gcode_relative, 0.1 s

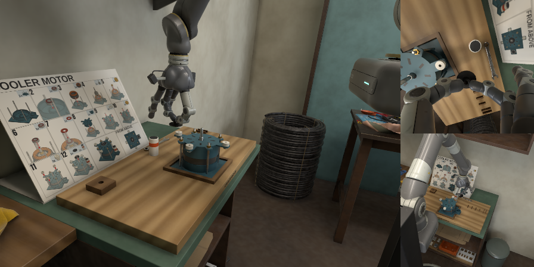R 619 -102 132, 1 0 -100, 86 -52 1, 9, tips 0 -19 158, 30 101 173, 0 14 160, -30 101 173. Camera 305 635 379, 28 -90 -34, -95 -32 6

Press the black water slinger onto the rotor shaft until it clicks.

G91 G1 X-15.1 Y8.8 Z10.8 A-0.4 B-0.1 C10.2 S0.0
